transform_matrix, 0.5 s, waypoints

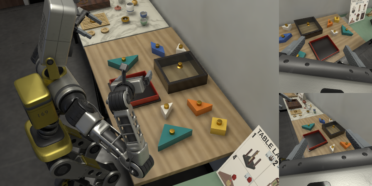R 277 -266 412, 66 67 -33, 75 -60 28, 110. L 318 191 364, 58 -66 -48, -77 -64 -5, 110. Base. Camera -141 -1049 1192, 35 63 -70, 85 -52 -4
right matrix: 0.011 0.747 0.665 0.277 0.432 -0.603 0.671 -0.266 0.902 0.279 -0.329 0.412; gripper: 0.110
left matrix: 0.277 -0.770 0.575 0.318 -0.397 -0.637 -0.661 0.191 0.875 -0.046 -0.482 0.364; gripper: 0.110
base: 0.000 0.000 0.000

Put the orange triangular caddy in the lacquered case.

right matrix: 0.012 0.747 0.664 0.277 0.432 -0.603 0.671 -0.267 0.902 0.279 -0.330 0.411
left matrix: 0.278 -0.770 0.575 0.319 -0.398 -0.637 -0.661 0.190 0.874 -0.045 -0.483 0.364
base: 0.027 -0.003 -0.247
